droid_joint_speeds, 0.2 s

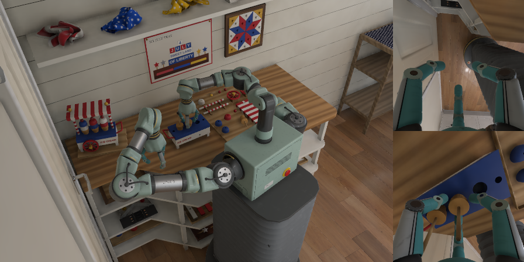R joints 100 9 -101 74 -112 101 13, 565 -13 118, 4 -2 -100, -94 -35 -3, 47, tips 0 -32 146, 28 16 147, -27 16 146. L joints 135 71 -99 128 -108 134 -54, 304 337 280, 0 0 -100, 42 -91 0, 60, tips 0 38 147, 33 -18 146, -33 -19 147. Torso joints 321. Base. Camera -633 795 1395, 59 -43 -68, -62 -79 -4

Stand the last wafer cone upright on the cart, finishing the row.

[0.20, -0.01, 0.03, -0.05, 0.10, 0.17, -0.13, 0.67, 0.000, 0.000, 0.000, 0.000, 0.000, 0.000, 0.000, 0.000, 0.000, 0.00, 0.00, 0.00, 0.00, 0.00, 0.00, 0.00, 0.58, 0.000, 0.000, 0.000, 0.000, 0.000, 0.000, 0.000, 0.000, 0.000, 0.000, 0.000, 0.000, 0.00]
